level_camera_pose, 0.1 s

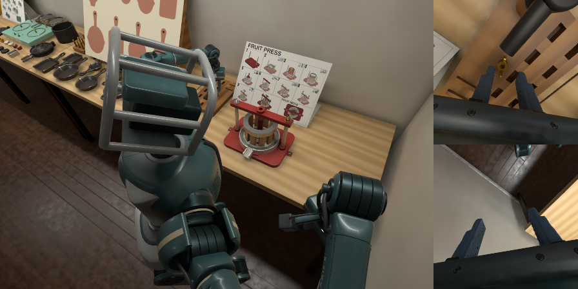R 169 540 170, 0 100 1, -29 -1 96, 69. L -75 825 1071, -1 100 0, -99 -1 14, 34. Base. Camera 896, -6 77 64, 100 8 0
R542635292500600501471499596069 L481706518499600500401499514034 B500500500

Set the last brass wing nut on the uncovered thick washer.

L482707517
